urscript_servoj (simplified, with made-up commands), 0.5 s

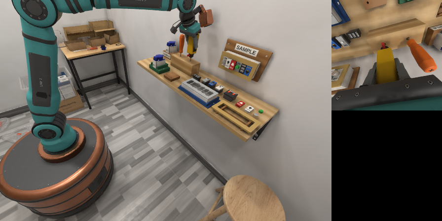R joints 6 15 77 9 64 -22, 903 -51 1014, 41 10 -91, -25 97 0, 42. Base. Camera 421 -776 1290, 31 67 -67, 92 -39 4
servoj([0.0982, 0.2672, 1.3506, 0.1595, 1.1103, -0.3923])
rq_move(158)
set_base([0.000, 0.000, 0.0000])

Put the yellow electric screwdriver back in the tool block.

servoj([0.0970, 0.2671, 1.3519, 0.1551, 1.1079, -0.3815])
rq_move(102)
